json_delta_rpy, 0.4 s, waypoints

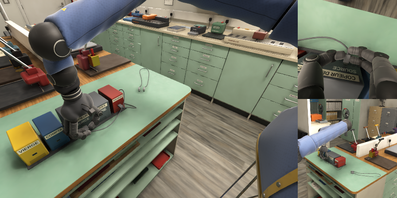R 737 34 48, -1 -5 -100, 12 99 -5, 7, tips 0 -16 159, 15 10 160, -15 17 161. Camera 341 270 512, 36 -71 -61, -89 -46 1

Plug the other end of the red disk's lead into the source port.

{"arm": {"position": {"x": 5.8, "y": -1.5, "z": -4.0}, "rotation": {"roll": -0.1, "pitch": 0.0, "yaw": -0.2}, "grip": 0.00, "thumb": {"thumb_x": 0.0, "thumb_y": 12.1, "thumb_z": -7.1}, "index": {"index_x": 0.0, "index_y": -9.0, "index_z": -5.1}, "middle": {"middle_x": 0.0, "middle_y": -12.0, "middle_z": -6.0}}}
